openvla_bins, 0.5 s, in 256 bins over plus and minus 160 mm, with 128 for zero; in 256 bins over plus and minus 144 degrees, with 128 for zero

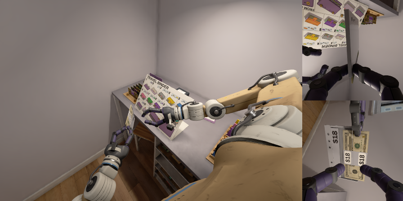R -27 90 562, -94 18 30, -31 -81 -49, 24, tips 0 -21 146, 0 20 146. L -116 130 530, 15 -56 81, -99 -2 17, 0, tips 0 6 144, 0 -7 146. Base. Head -40 39. Camera 665, 0 -77 -63

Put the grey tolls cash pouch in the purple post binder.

102 126 116 125 130 118 50 128 128 128 128 128 128 128 128 128 135 103 163 1 128 128 128 128 128 128 128 128 128 128 128
